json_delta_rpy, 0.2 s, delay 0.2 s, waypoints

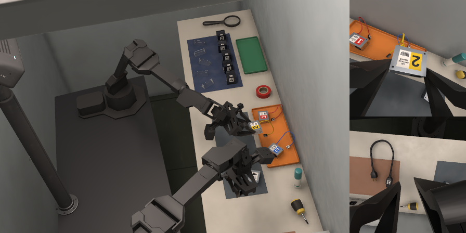R 378 -253 216, -6 -4 -100, -23 97 -2, 22. L 509 43 144, 72 -11 -69, -4 -99 11, 49. Camera 203 -1044 1449, 3 68 -73, 97 -19 -14

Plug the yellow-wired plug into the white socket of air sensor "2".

{"right": {"position": {"x": 0.4, "y": -2.8, "z": 0.0}, "rotation": {"roll": -0.2, "pitch": 0.1, "yaw": -0.4}}, "left": {"position": {"x": 62.5, "y": 54.1, "z": -42.3}, "rotation": {"roll": 4.5, "pitch": 1.9, "yaw": -2.3}, "grip": 0.59}}
